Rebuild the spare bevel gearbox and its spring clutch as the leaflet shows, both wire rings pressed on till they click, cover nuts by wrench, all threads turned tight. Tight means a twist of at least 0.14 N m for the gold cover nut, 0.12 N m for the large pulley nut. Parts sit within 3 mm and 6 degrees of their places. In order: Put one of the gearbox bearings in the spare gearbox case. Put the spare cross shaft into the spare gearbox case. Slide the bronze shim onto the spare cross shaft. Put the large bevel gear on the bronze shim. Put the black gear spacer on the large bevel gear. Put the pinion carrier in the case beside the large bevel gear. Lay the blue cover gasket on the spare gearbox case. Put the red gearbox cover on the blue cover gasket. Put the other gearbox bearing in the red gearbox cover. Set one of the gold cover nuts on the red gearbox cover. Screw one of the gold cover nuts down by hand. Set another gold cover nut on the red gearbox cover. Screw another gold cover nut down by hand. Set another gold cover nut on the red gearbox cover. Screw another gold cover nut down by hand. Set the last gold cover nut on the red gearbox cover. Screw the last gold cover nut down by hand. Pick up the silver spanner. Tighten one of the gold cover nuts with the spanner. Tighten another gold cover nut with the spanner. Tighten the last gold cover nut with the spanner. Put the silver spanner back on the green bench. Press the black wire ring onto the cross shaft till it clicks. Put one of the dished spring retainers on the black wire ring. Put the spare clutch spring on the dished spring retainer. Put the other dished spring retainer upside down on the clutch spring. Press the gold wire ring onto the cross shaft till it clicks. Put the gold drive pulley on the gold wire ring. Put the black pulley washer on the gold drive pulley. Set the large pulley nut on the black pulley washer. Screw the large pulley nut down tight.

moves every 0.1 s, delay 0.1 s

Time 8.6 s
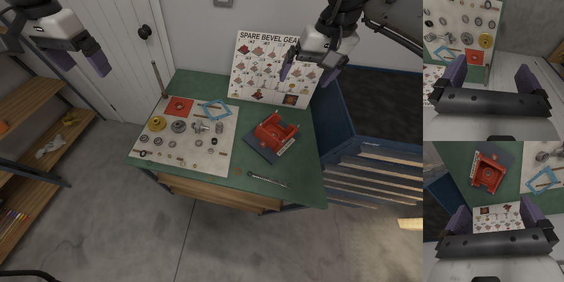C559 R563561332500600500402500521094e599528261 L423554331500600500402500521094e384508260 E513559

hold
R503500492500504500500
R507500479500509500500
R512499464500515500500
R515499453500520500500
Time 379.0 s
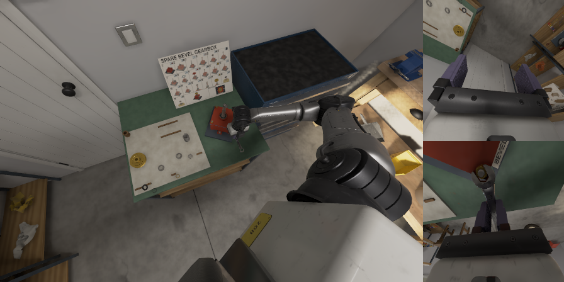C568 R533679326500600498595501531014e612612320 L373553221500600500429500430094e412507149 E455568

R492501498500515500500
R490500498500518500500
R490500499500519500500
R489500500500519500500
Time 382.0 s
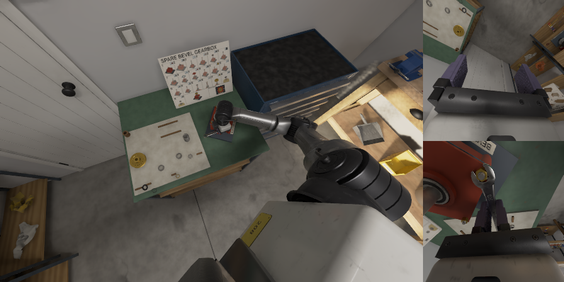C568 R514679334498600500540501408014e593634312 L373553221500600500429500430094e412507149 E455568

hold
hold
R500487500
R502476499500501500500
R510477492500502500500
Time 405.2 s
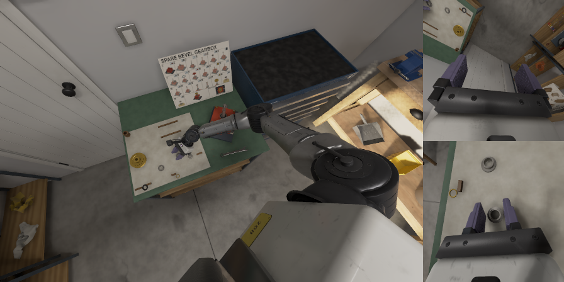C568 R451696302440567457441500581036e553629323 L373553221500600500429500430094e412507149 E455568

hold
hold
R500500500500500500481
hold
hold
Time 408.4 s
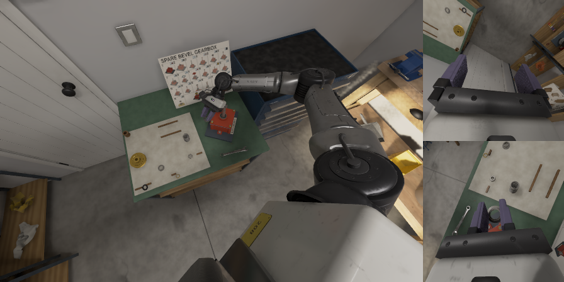C568 R498648340455567441420500560024e593596337 L373553221500600500429500430094e412507149 E455568

R538481530500493500500
R535485528500494499500
R529490524500495499500
R518502515500496500500
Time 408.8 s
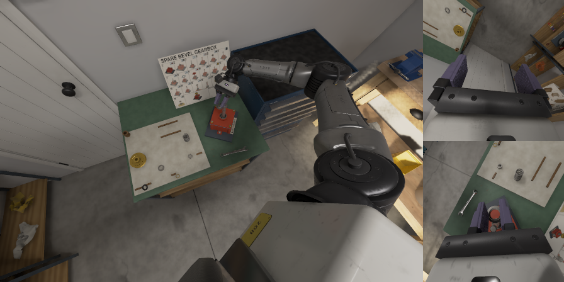C568 R513641352461567437415500553024e598591337 L373553221500600500429500430094e411507149 E455568

R508513506
R502513500
R500505500
hold
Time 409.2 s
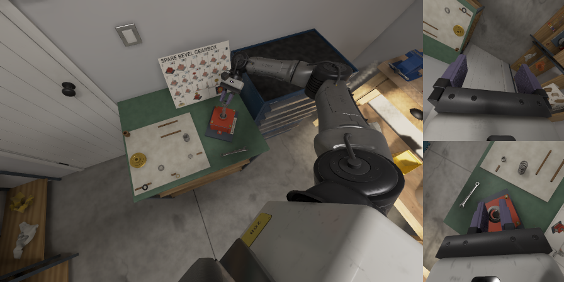C568 R517644355462567436414500550024e597593337 L373553221500600500429500430094e412507149 E455568

hold
hold
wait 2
R500507500
R500515500499500500500
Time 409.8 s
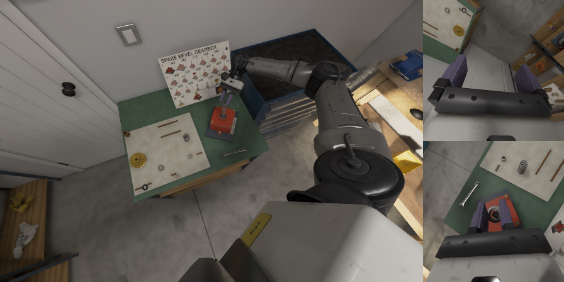C568 R517645355462567436414500551024e597593337 L373553221500600500429500430094e412507149 E455568

R500522499
R500524499e494507500
R500521500
R500516501
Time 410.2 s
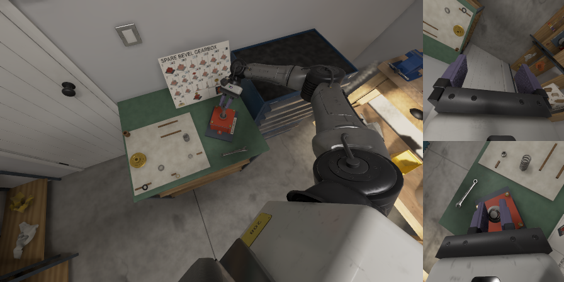C568 R517654355462566435414500551024e594596337 L373553221500600500429500430094e412507149 E455568

R500512500
R500509500
R500505500
R500502500
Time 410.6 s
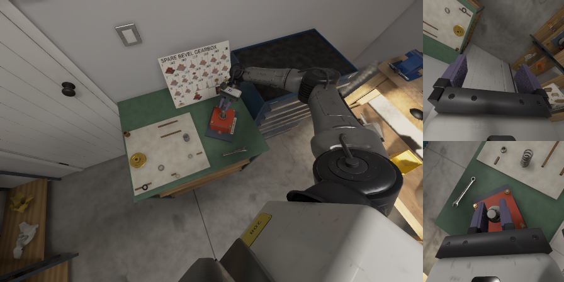C568 R517658355462566435414500551024e593598336 L373553221500600500429500430094e412507149 E455568

hold
hold
R500508500
R500517500
R500524499
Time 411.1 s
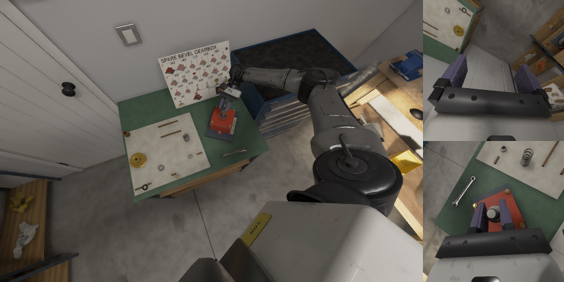C568 R517660355462566435414500551024e592600336 L373553221500600500429500430094e412507149 E455568

R500525500
R500523500
R500517500
R500509500
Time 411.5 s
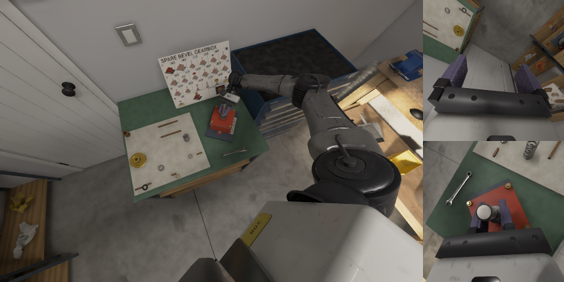C568 R517670355462566435414500551024e589604335 L373553221500600500429500430094e412507149 E455568

hold
hold
R500500500
R500500500500500500511
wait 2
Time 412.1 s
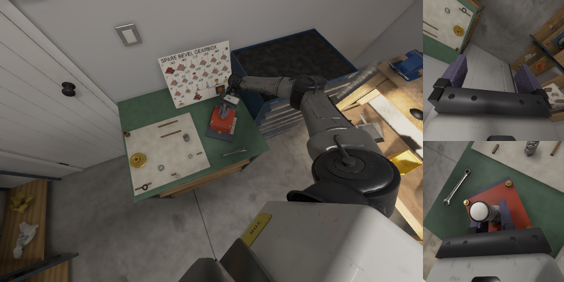C568 R517671355462566435414500551024e589605335 L373553221500600500429500430094e412507149 E455568

hold
hold
hold
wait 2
R500488500
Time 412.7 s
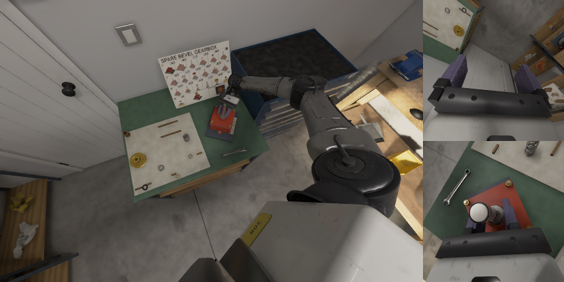C568 R517671355462566435414500551035e589605335 L373553221500600500429500430094e412507149 E455568

R500474500
R500463501
R500459501
R500457500
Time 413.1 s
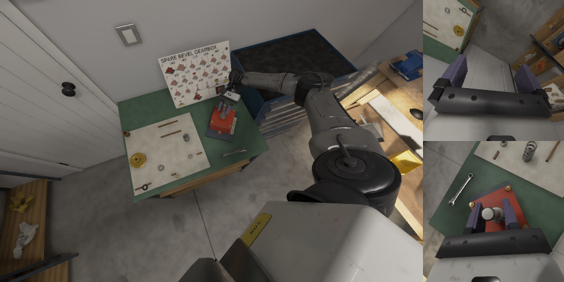C568 R517660355462567436414500551035e593599336 L373553221500600500429500430094e412507149 E455568

R498458499
R487469493500499500500
R474483486500498501511e490496505
R463500480500498501500
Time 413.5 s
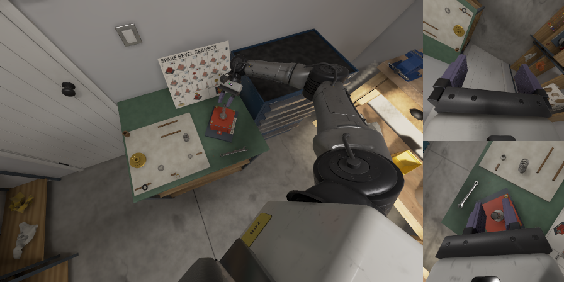C568 R514645353463567435413500550035e594594337 L373553221500600500429500430094e411507149 E455568

R458512478501498501500
R456520477501497501500
R457523477501497501500
R458525477501498500500
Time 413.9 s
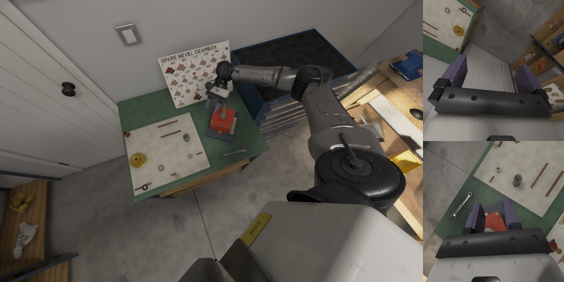C568 R496651344465567435411499547046e582601339 L373553221500600500429500430094e412507149 E455568

R460527478501498500500
R460529479502498501500
R461530479502498501500
R462531480501498501500
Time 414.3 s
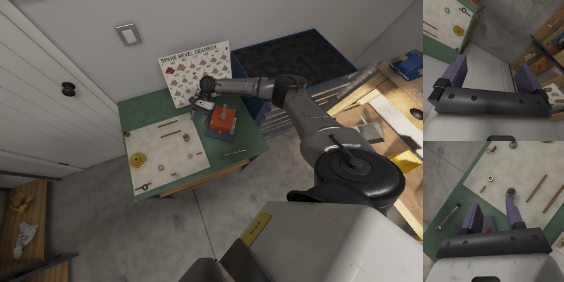C568 R479662335466568435410497544046e566609337 L373553221500600500429500430094e412507149 E455568

R464531481501498501500
R470528484
R478526488501499500500
R487523493501499500500
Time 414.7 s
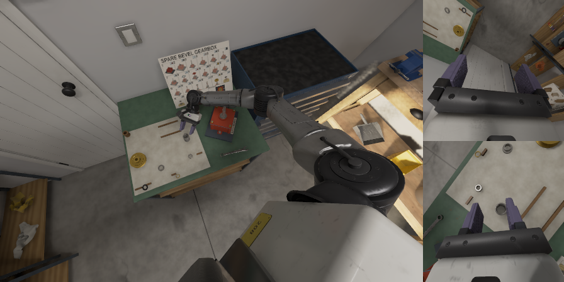C568 R465674328467568435409496541046e552617332 L373553221500600500429500430094e412507149 E455568

R494520497
R499512500
R500505501
hold
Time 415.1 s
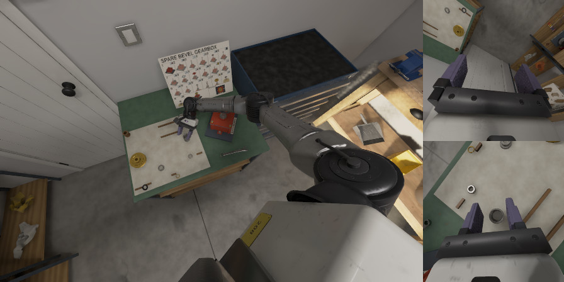C568 R463681327468569435409496540046e549619330 L373553221500600500429500430094e412507149 E455568

hold
hold
hold
hold
R500509501
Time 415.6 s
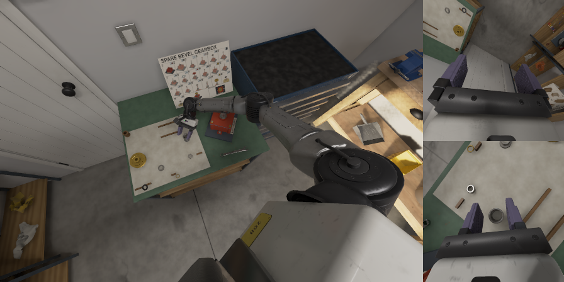C568 R463681327468569435409496541046e548619330 L373553221500600500429500430094e412507149 E455568

R500518502
R500522501
R500519501
R500515501
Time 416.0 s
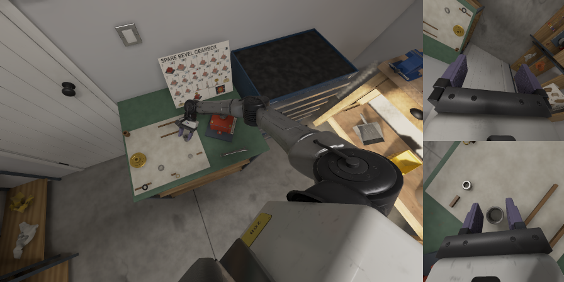C568 R463689327468569435409496541046e545622327 L373553221500600500429500430094e412507149 E455568

R500513501
R500508500
hold
hold
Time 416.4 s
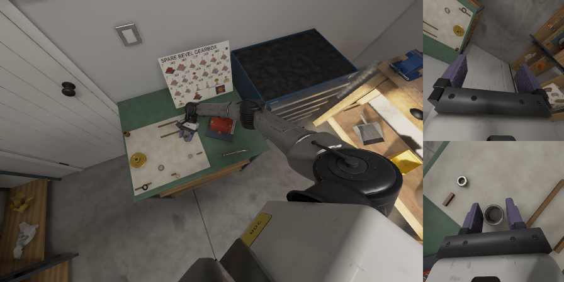C568 R463693327468569435409496541046e543624325 L373553221500600500429500430094e412507149 E455568

R500500500500500500481
hold
hold
hold
hold
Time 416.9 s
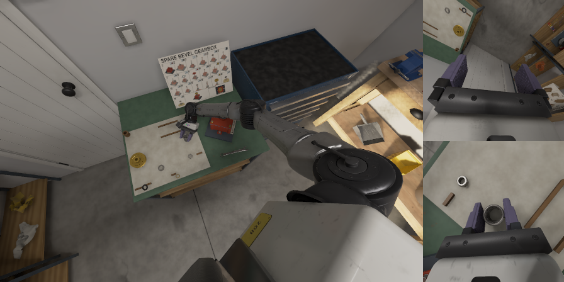C568 R463693327468569435409496540034e543624325 L373553221500600500429500430094e412507149 E455568

hold
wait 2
R501487501500500500490
R504473502
R514463508500501500500e529480520
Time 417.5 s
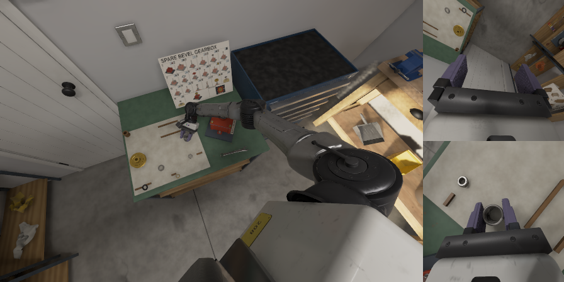C568 R463689327468569435409496541034e546621328 L373553221500600500429500430094e412507149 E455568

R525460513499502500500
R531458516
R533458517499502499500
R533459517
